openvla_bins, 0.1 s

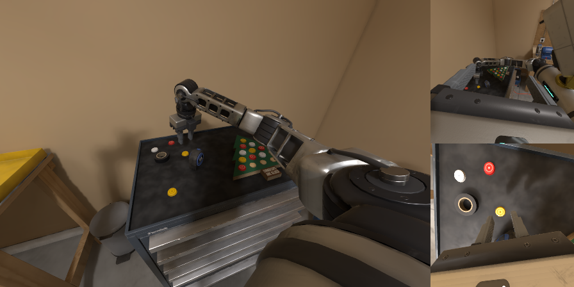R -124 -20 601, -16 70 69, 72 -39 57, 37. L -282 -100 24, 78 -19 59, 55 65 -52, 110. Base. Head -42 34. Camera 401, 0 -83 -56

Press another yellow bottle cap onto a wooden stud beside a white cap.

126 136 133 128 128 128 86 128 128 128 128 128 128 255 128 128 128 128 128
